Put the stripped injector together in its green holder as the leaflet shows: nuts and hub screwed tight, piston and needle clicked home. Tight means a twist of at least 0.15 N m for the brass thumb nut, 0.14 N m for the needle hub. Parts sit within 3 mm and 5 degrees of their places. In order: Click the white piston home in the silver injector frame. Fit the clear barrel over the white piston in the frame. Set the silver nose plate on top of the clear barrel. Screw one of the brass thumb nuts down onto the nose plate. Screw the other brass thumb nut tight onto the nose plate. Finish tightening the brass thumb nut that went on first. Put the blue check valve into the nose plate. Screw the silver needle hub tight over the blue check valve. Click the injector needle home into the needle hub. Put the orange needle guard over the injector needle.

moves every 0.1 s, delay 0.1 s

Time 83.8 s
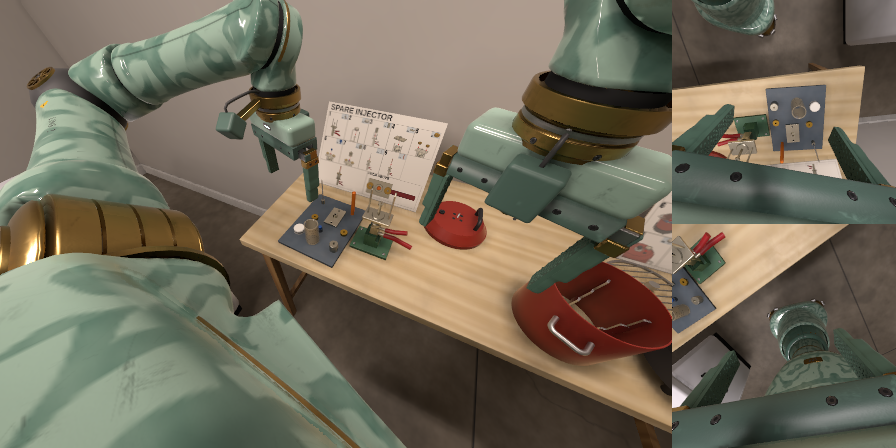C548 R540551284500600501570500428110e586492229 L479568333500600501430499571110e410532332

hold
R500498499
R499494499e495488496 L500501500e499496499
R499489499e492480494 Le498491498
R499484499e492478494 Le497487497
R500483499e493480495 Le497486497
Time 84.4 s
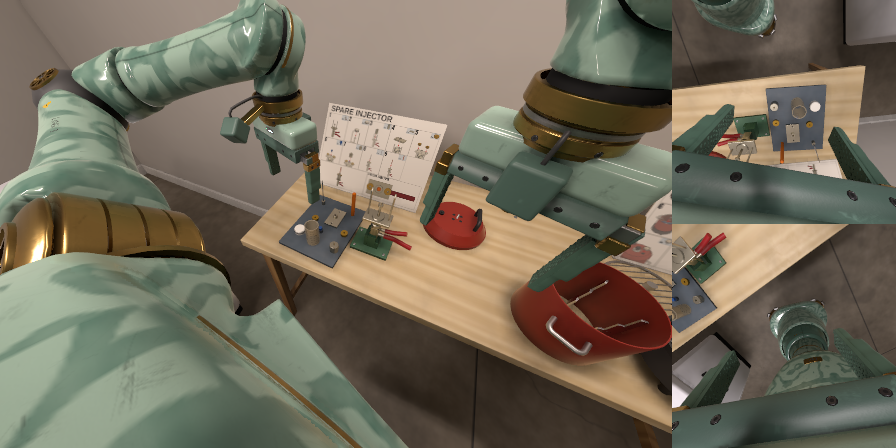C548 R540551285500600501570500428110e584488227 L480571334500600501430499571110e410532333

R500484500e494480496 Le497486497
R500486500e495483497 L500499500e498487498
R500490500e497488498 Le498490498
R500495500e498494499
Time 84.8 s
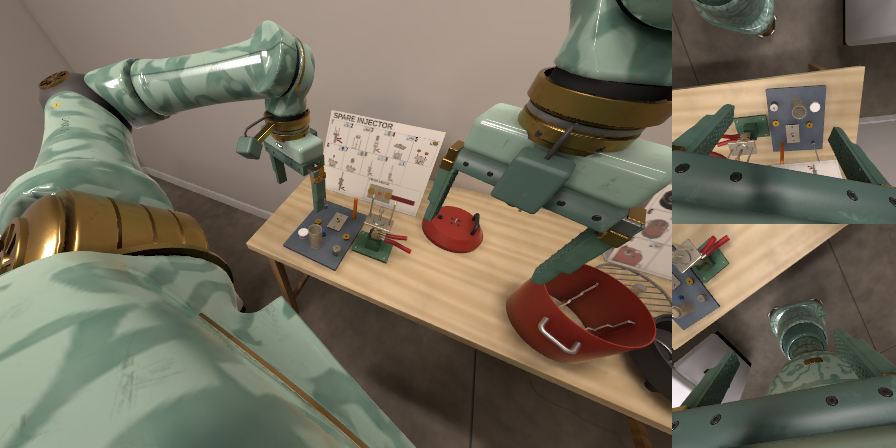C548 R542551287500600501570500428110e584488228 L482578336499600501430499571110e411533333

hold
hold
hold
R500499499
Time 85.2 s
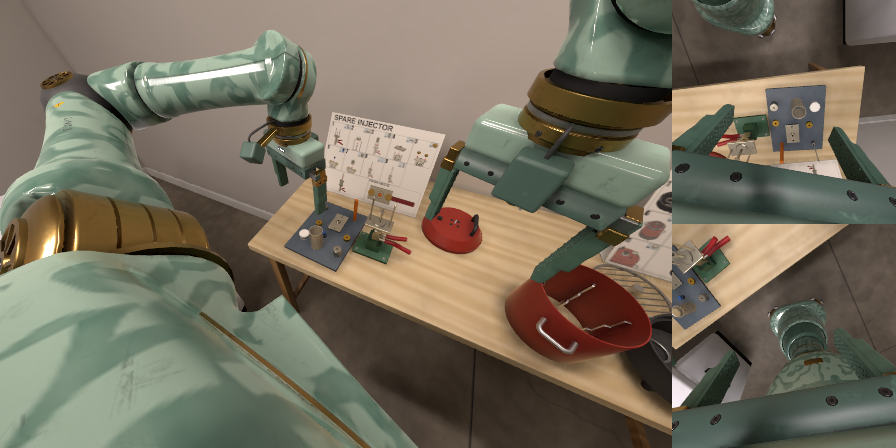C548 R542551287500600501570500428110e583488228 L482579336500600501430499571110e411533333

L500499499
R505499492 L507504500500503500500
R513499480 L518511500500507500500
R523499466 L529517500500511500500
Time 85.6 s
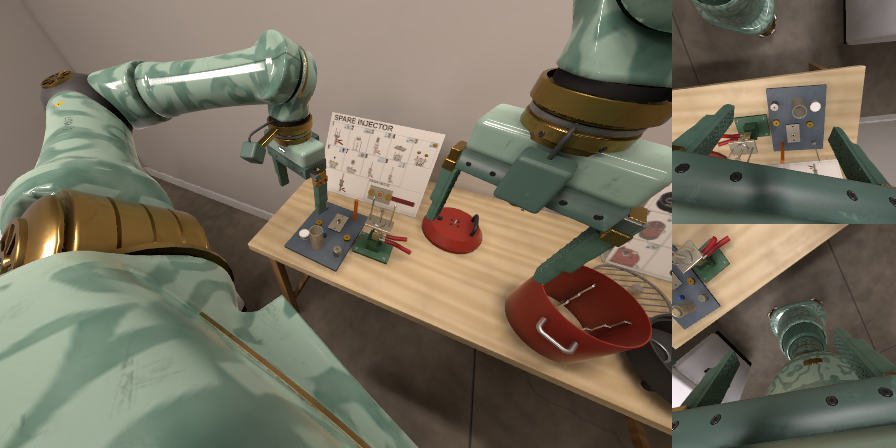C548 R544551285500600501570500428110e587487224 L484580336500600501432499573110e414531335

R530500455 L537522499500515499500
R534500449 L535521499500514499500
R535499447 L526516499500511499500
R533499448 L515509500500507499500
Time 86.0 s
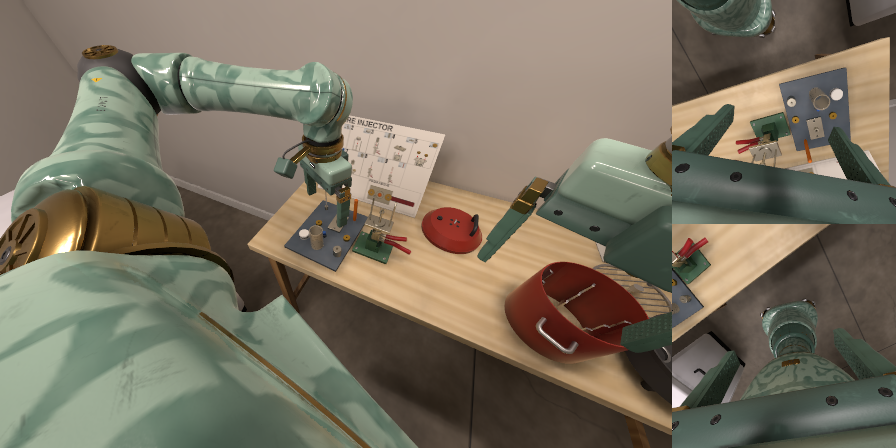C548 R556551266500600501570501428110e599488204 L497588336499600500447499585110e427527342

R532499450 L506503500
R527499458
R519499469
R511500482
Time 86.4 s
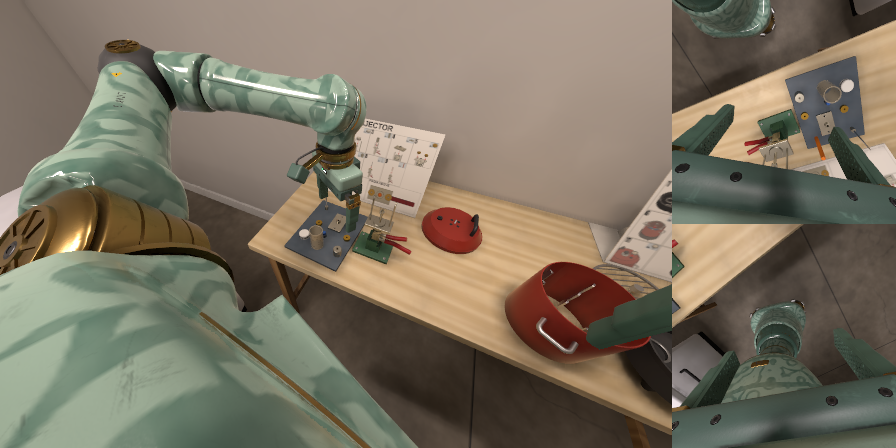C548 R568551247500600502570501428110e606492183 L500590337500600500451500587110e429527343

hold
hold
R500499500499500500500
hold
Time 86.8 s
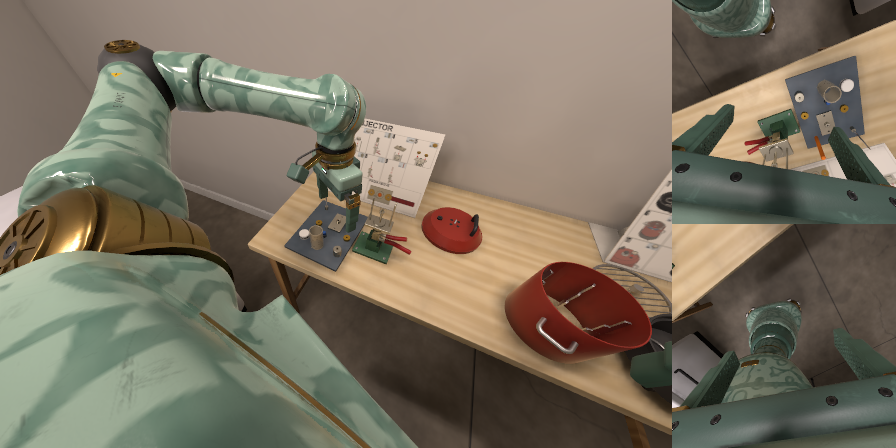C548 R570551244500600501570500428110e606493181 L500590336500600500451500587110e429527342

hold
hold
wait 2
B503500503
B507500509
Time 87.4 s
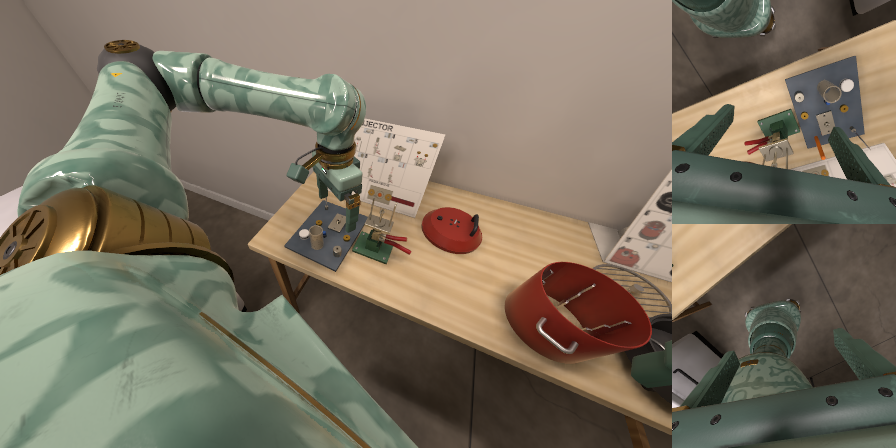C548 R571551244500600500570500428110e606493182 L500590337500600500451500587110e429527343

L500499500 B511499515
B516499521
B520499526
B523499530
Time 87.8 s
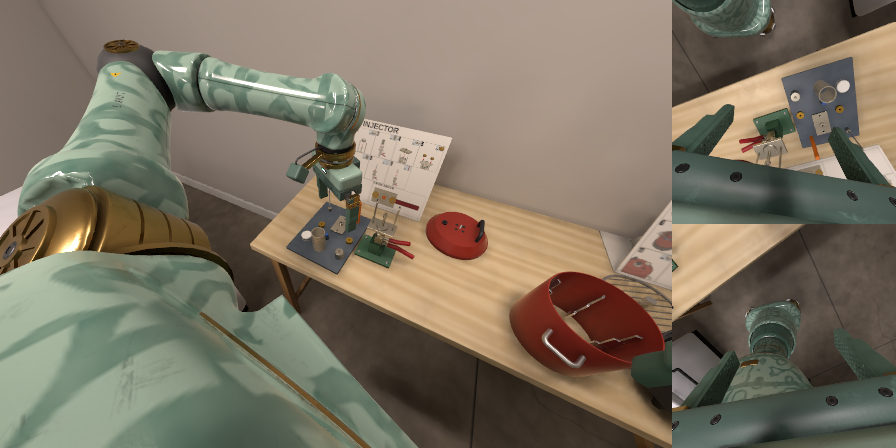C548 R571551244500600500570500428110e607493184 L500590336500600500451500587110e428527343

B525499533
B528499536
L500500500 B529499538
B529499538
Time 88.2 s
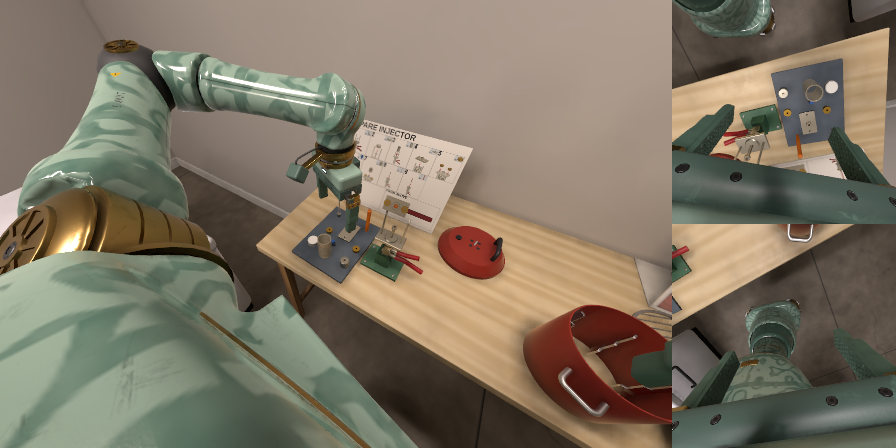C548 R571551244500600500570500428110e608493184 L500590336500600500451500587110e428527343

B529499537
B528498536
B525498533
B522499530
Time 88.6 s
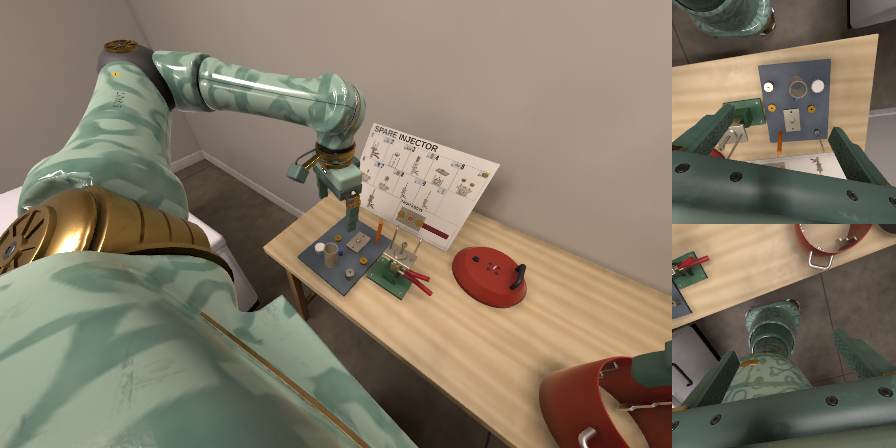C548 R570551244500600500570500428110e607493183 L500590336500600500451500587110e428527342

B519500525
B516499521
B512499515
B507499509
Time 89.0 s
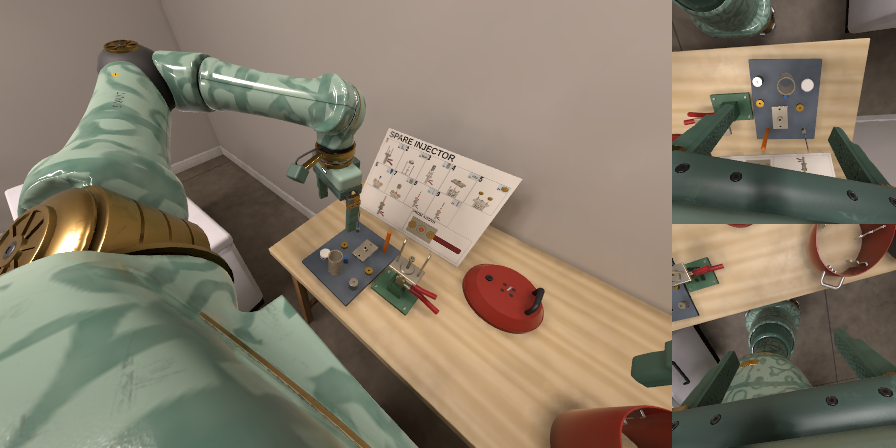C549 R571551244500600500570500428110e607493182 L500590336500600500451500587110e429527342

hold
hold
hold
hold
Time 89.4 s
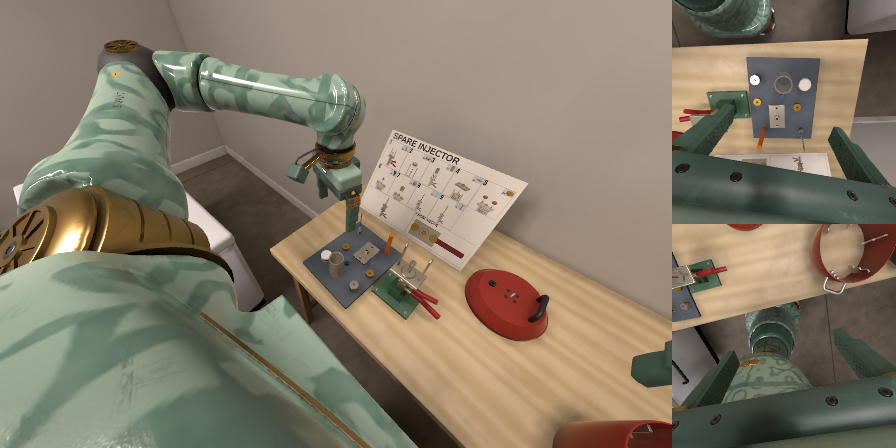C548 R571551244500600500570500428110e606493181 L500590336500600500451500587110e429527343

R500500500
hold
hold
L497515504500508500491
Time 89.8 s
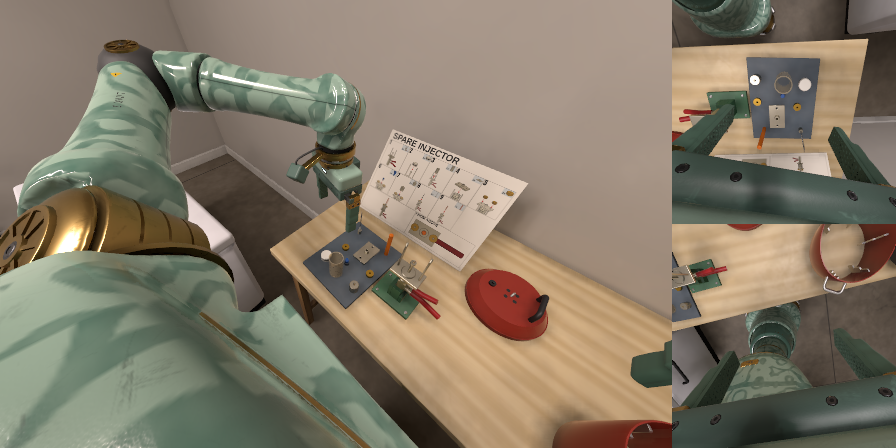C548 R570551244500600500570500428110e606493181 L500590336500600500451500587110e429527343

L495532509500517500474
L493548513500525500500
L491556516500530499484
L490562518500533499500
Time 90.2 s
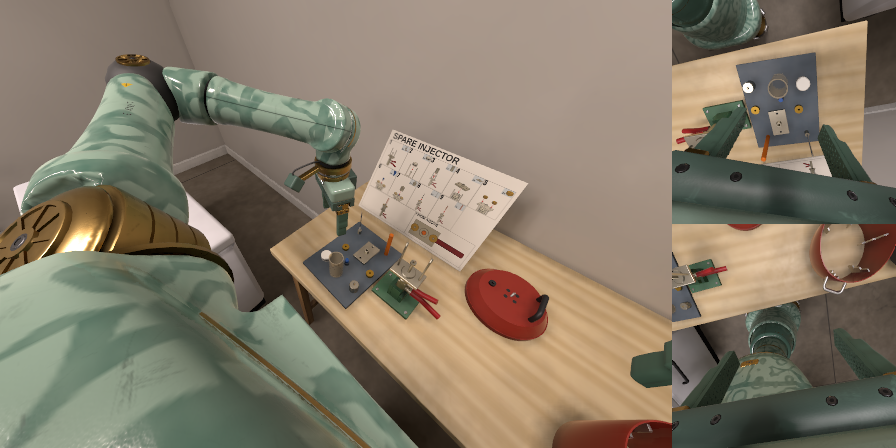C548 R570551244500600500570500428110e606493181 L497605340500600500476500597070e428534343

L490563518501534499485
L491561516501532499500e508518503
L493556514501528499500e512515504
L495543510501518499500
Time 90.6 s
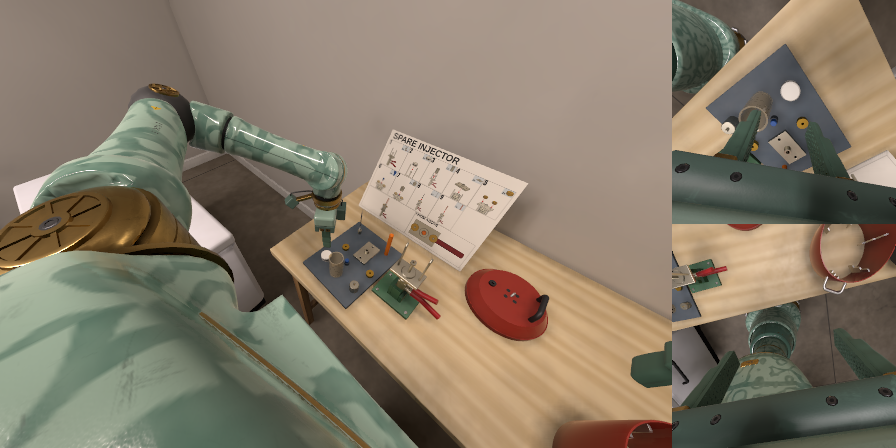C548 R570551244500600500570500428110e606493181 L493631348499600500523501597053e431542344

L498530504501509499500
L499515501
L500505500
hold
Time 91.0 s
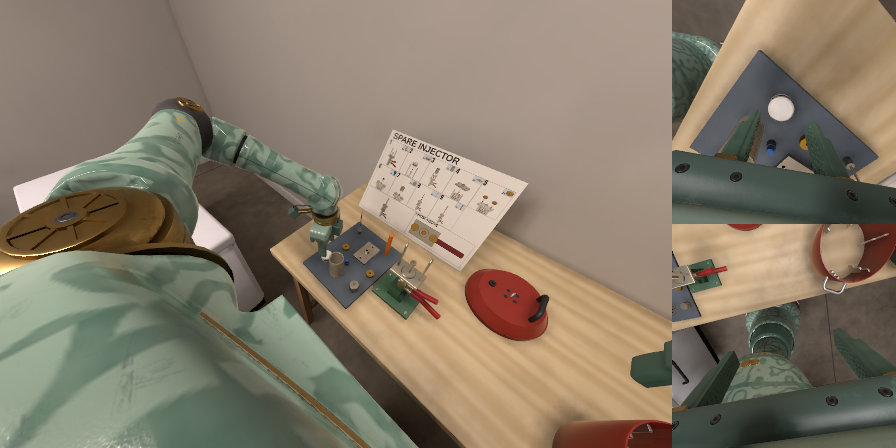C548 R570551244500600500570500428110e606493181 L492642349500600500536500593053e434545345

L500499500500500500500
hold
hold
L499512497
L498524495
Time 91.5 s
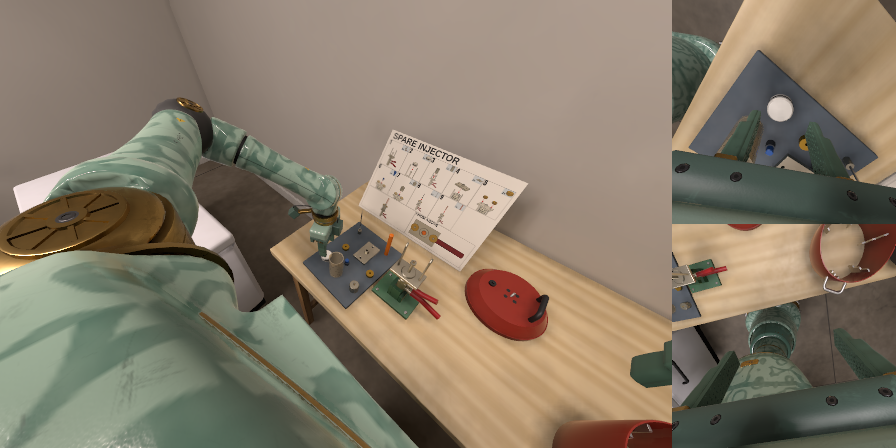C548 R570551244500600500570500428110e606493181 L492643349500600500536500593053e434546345

L498528496
L499522499
L500512499
L500504499
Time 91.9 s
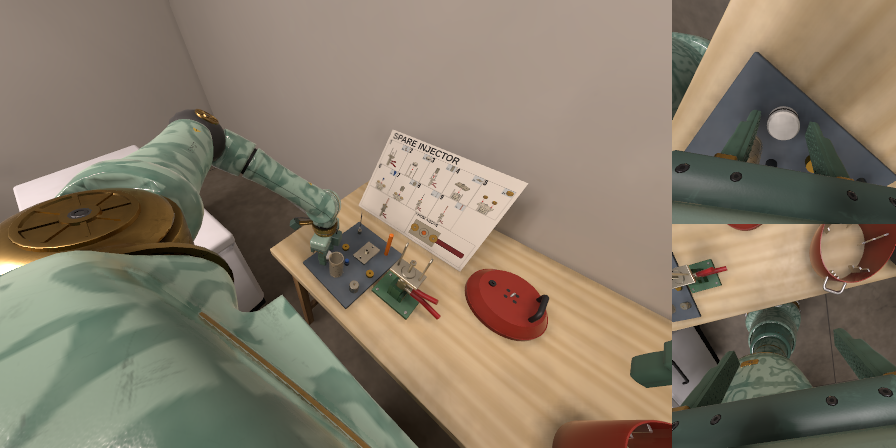C548 R570551244500600500570500428110e606493181 L492653348500600500536500593053e438550345

hold
hold
L500499500500499500463
hold
hold
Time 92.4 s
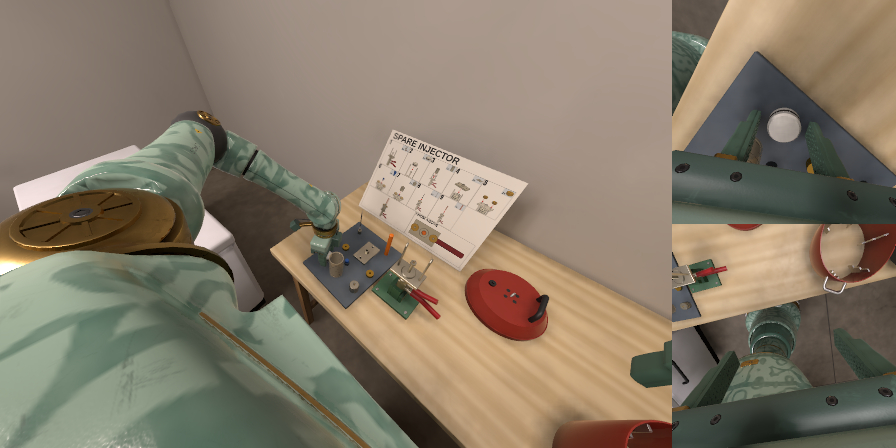C548 R570551244500600500570500428110e606493181 L492653348500600500535500594053e438551346

hold
hold
hold
hold
hold
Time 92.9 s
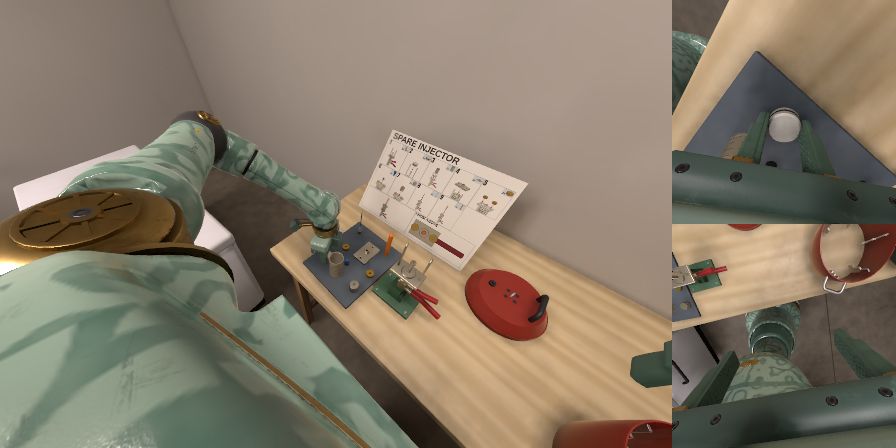C548 R570551244500600500570500428110e606493181 L492653348500600500535500594034e438551345

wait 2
L499485500
L499469500
L499453500500501500500
L500443499e480477495
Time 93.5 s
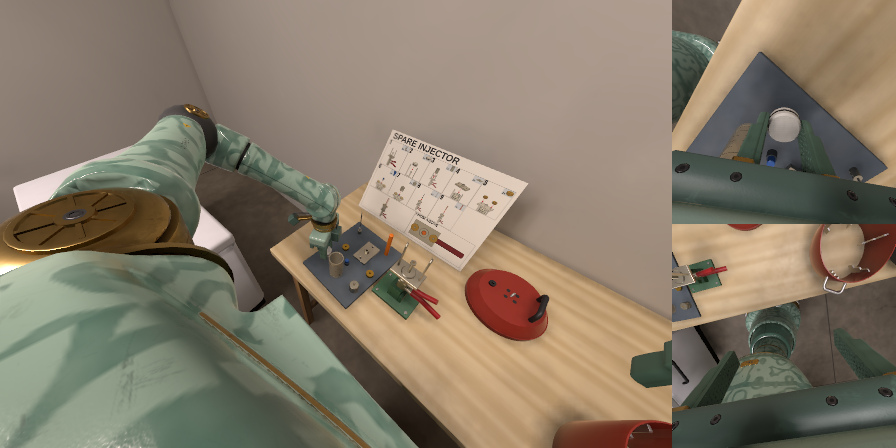C548 R570551244500600500570500428110e606493181 L492641348500600501535499594034e432546344

L504437497499502500500e483477495
L510438493499503501500e493480498
L522445486499506501500
L535454479500509501500
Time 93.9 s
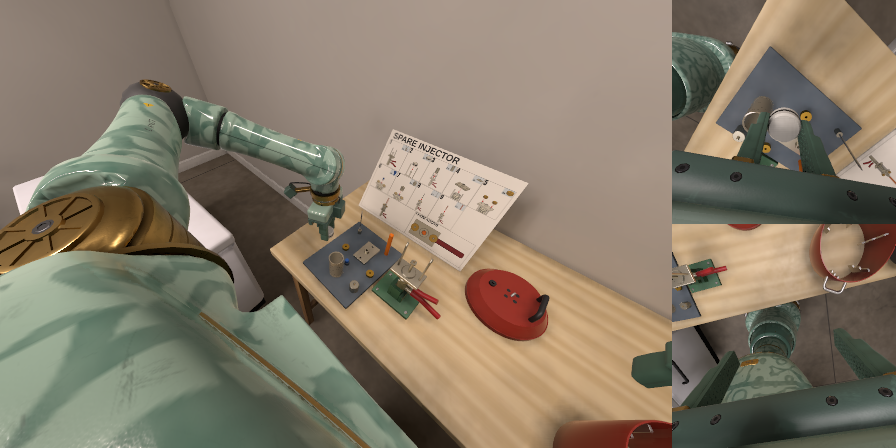C548 R570550244500600500570500428110e606493181 L496616345501600500539500592034e429537343

L545465473500511500500
L550472469499512500500
L551475468499513500500
L551475469499513500500
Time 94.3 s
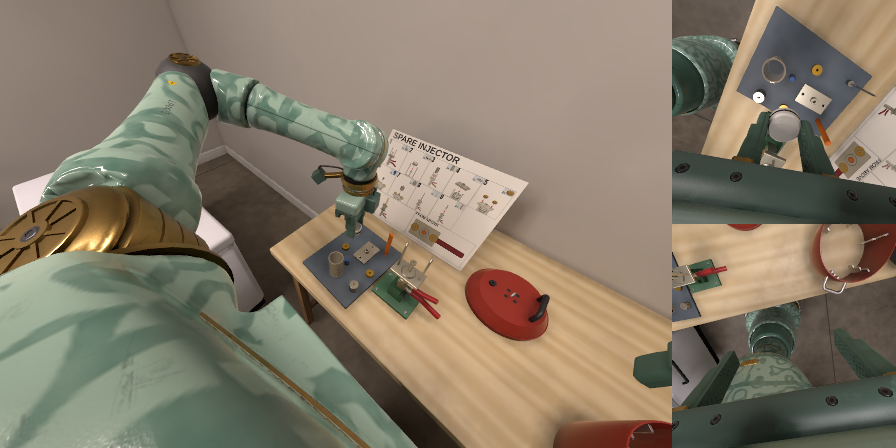C548 R570550244500600500570500428110e606492181 L516603334499600500554500584034e449529348

L551475469499513499500
L550476469499512499500
L545480472500511499500
L537487477500509499500
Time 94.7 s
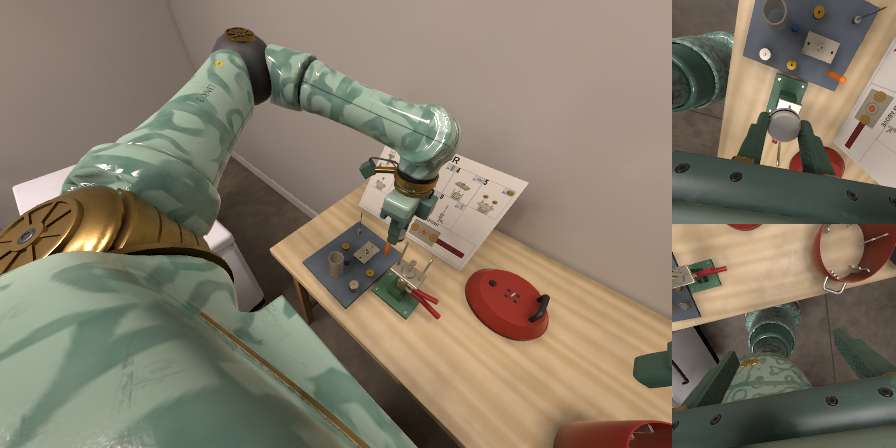C548 R570550244500600500570500428110e605492181 L537593322499600500568500573034e472523346

L523499485499506499500
L510509493
L503509498500501499500
hold
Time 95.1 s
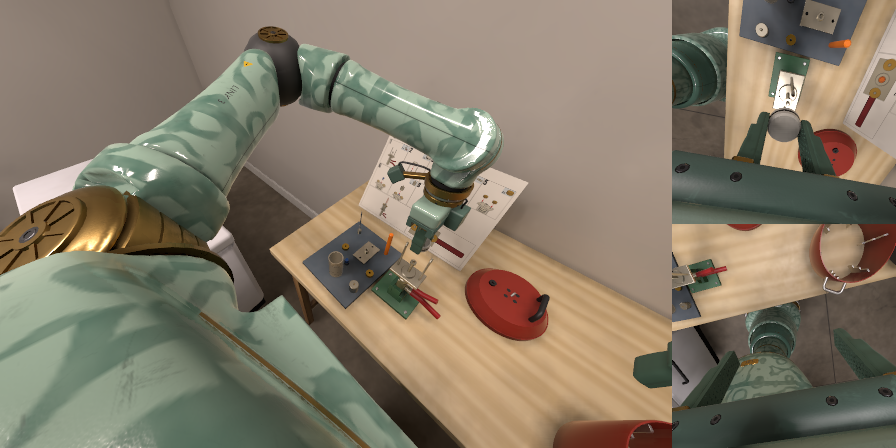C548 R570550244500600500570500428110e606492181 L544595318500600500572500569034e479524344

hold
hold
L501509501501500501500
L502518501502500501500
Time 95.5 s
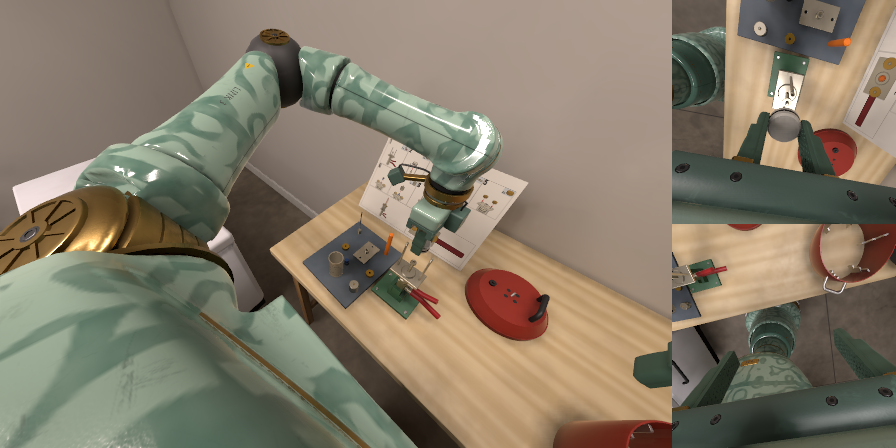C548 R570550244500600500570500428110e606493181 L544596318500600500572500569034e480525345

L502523501502500501500
L501522501502500500500
L500519501
L499515500
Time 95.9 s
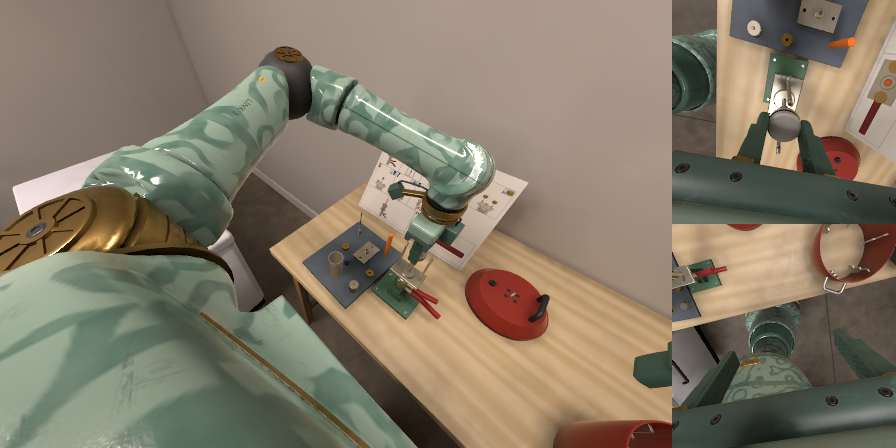C548 R570550244500600500570500428110e606493181 L545606319499600503573499569034e482530344

L500508500
hold
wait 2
L499500500
L499501499
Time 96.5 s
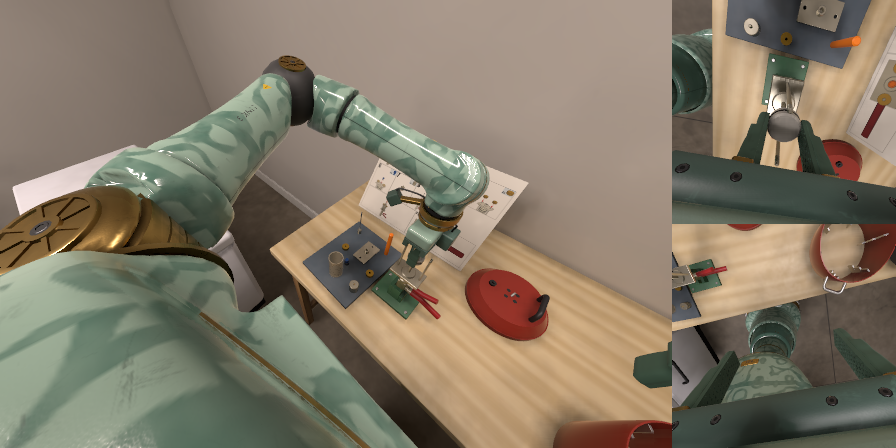C548 R570550244500600500570500428110e606493181 L545608319499600503573499569034e483531345

L499502499
L500503500
L500504500
L500504500
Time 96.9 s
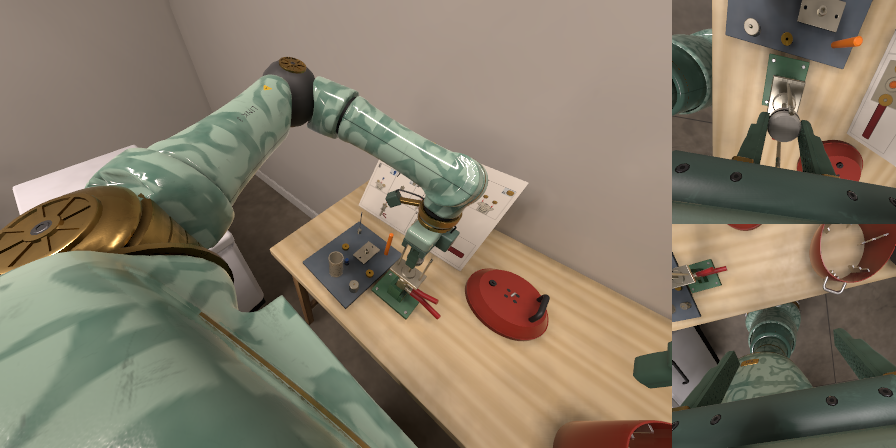C548 R570550244500600500570500428110e606493181 L545609319499600503573499569034e483532345

L499504500500499500500
L499504500
L499504500
L500504500
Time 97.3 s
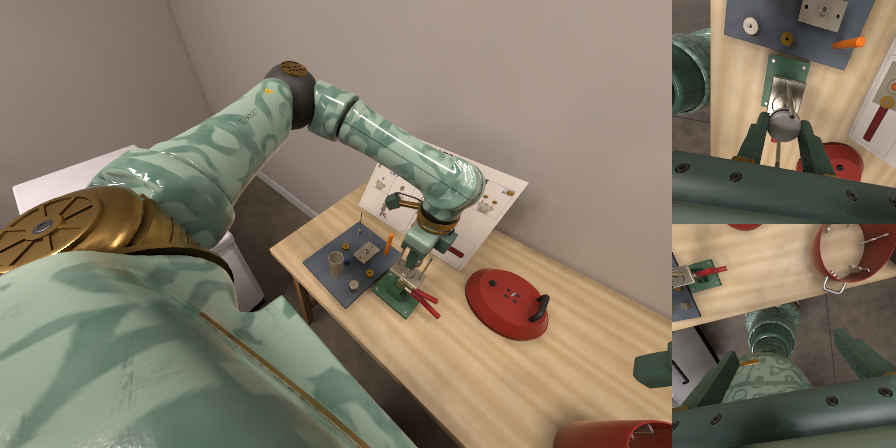C548 R570550244500600500570500428110e606493181 L544611319499600503572499569034e483533345

L500500500
hold
hold
hold
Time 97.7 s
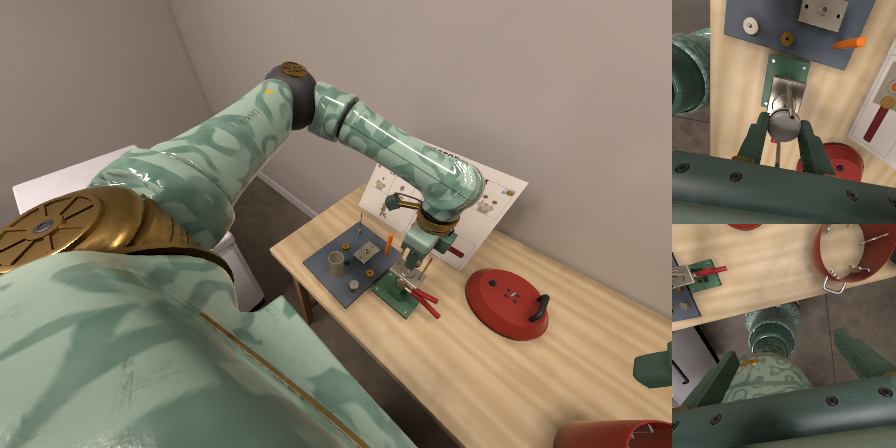C548 R570550244500600500570500428110e606493181 L544611319499600503572499569034e483533345

hold
hold
L500502500
L500505500
L499508500
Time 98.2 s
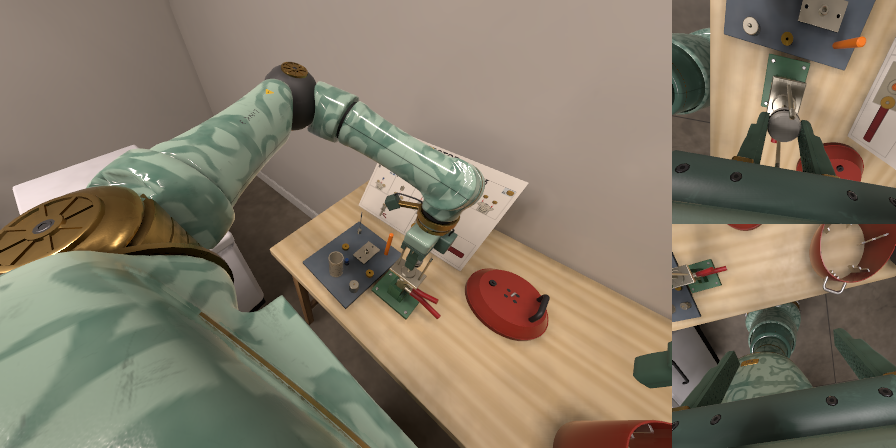C548 R570550244500600500570500428110e606493181 L545611319499600503572499569034e483533345

L499510500
L499512500
L500512500
L500512501
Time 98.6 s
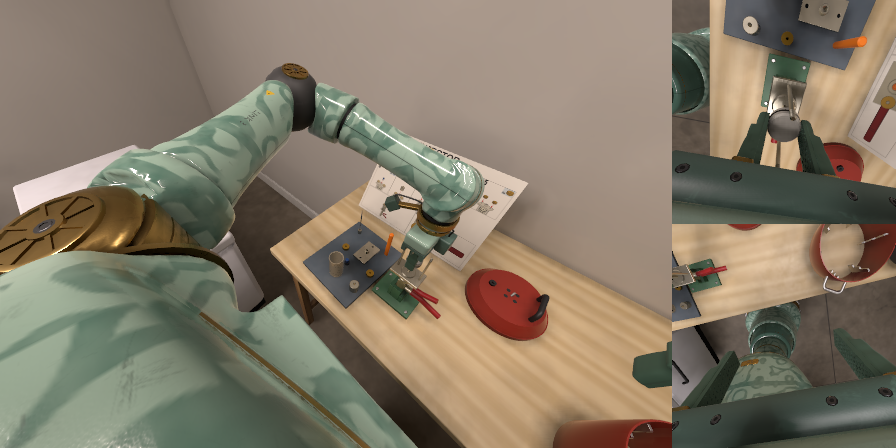C548 R570551244500600500570500428110e606493182 L545611319499600503572498569034e483534345

L499512501
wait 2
L499508501
L499504501
L500501500
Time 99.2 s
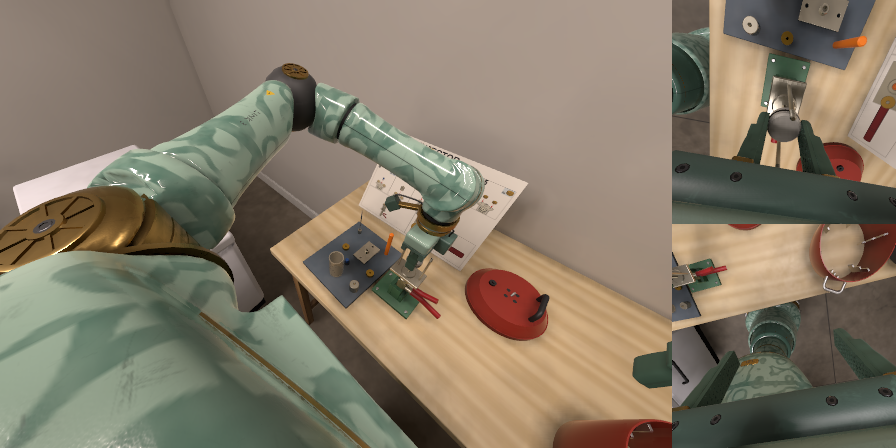C548 R570550244500600500570500428110e606493182 L545611319499600503572498569034e483534345

L500498500
hold
hold
hold
L500499500500500500516
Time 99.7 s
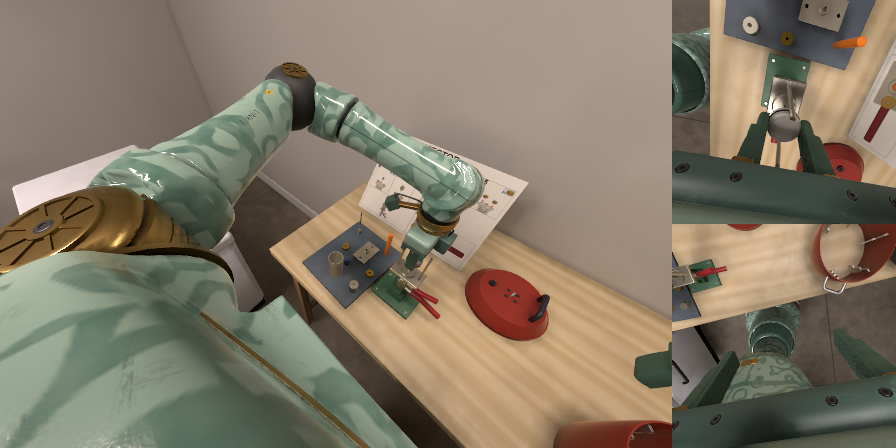C548 R570550244500600500570500428110e606492181 L544611319499600503572499569034e483533345

hold
L499500499
hold
hold
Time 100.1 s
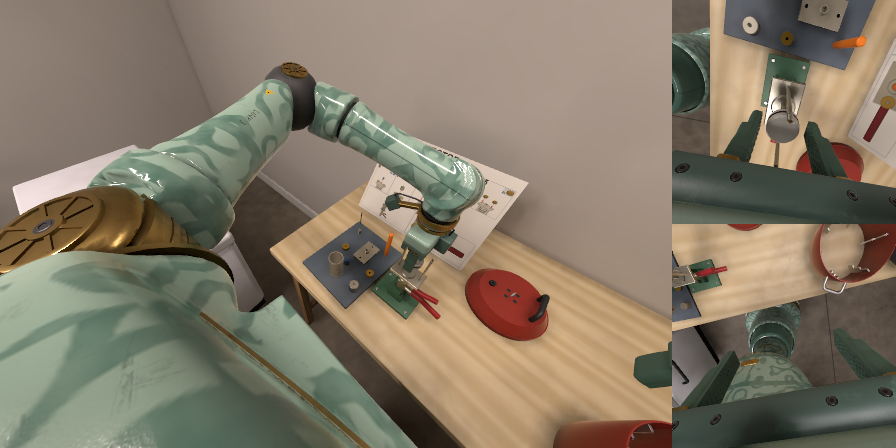C548 R570550244500600500570500428110e606492181 L544611319499600503572499569050e483534345

hold
L500485500
L499468500
L498457501500501500500
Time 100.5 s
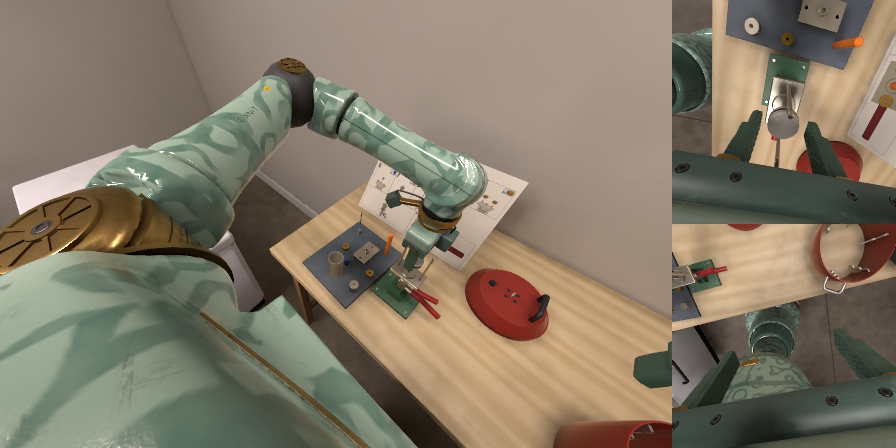C548 R570550244500600500570500428110e606493181 L544605319499600503572499570050e482530345

L494457501
L485471505
L475491510500500501504
L464514515
